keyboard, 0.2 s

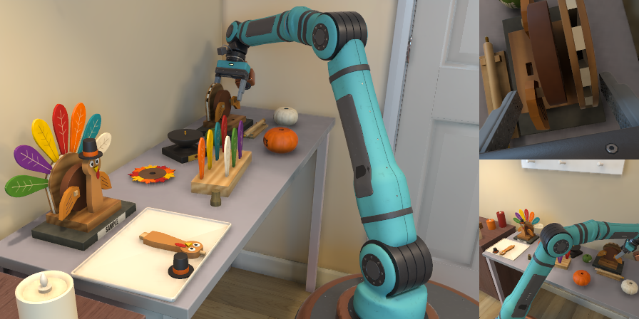R -34 447 1711, -19 86 -47, -93 1 38, 82. Base. Camera 556, 1 37 93, 100 -2 0

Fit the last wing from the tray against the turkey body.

> a2 f3 s1
